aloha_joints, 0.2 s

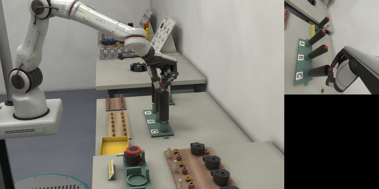R joints 24 18 95 -121 -55 90, 688 -153 212, 24 -19 -95, 65 76 2, 5, tips 25 46 155, 25 83 157, 9 63 93, -14 60 83, -31 58 75. Torso joints 397. Base. Camera 425 -1483 701, 11 93 -35, 99 -13 -3
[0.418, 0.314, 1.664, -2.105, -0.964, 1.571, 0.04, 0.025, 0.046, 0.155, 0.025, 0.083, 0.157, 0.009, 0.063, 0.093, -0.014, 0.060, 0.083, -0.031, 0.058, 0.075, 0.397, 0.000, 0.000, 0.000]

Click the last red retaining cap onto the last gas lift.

[0.417, 0.317, 1.672, -2.101, -0.953, 1.559, 0.00, 0.025, 0.050, 0.153, 0.026, 0.079, 0.155, 0.009, 0.063, 0.093, -0.014, 0.060, 0.082, -0.031, 0.058, 0.075, 0.397, 0.000, 0.000, 0.000]
